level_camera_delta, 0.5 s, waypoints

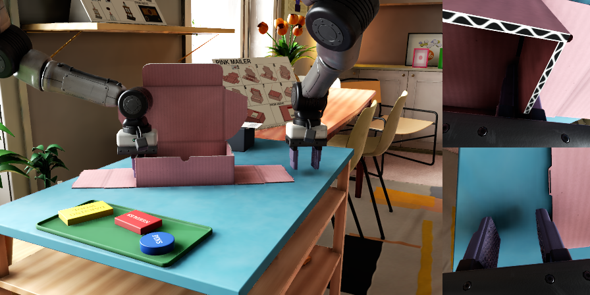R 216 313 1074, -1 100 0, -100 -1 -8, 45. L -205 324 1039, 0 100 1, -100 0 -9, 3. Base. Camera 341, 0 25 97, 100 0 0

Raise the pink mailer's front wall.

R498512502500498499500 L499503502500501500497 B500500500
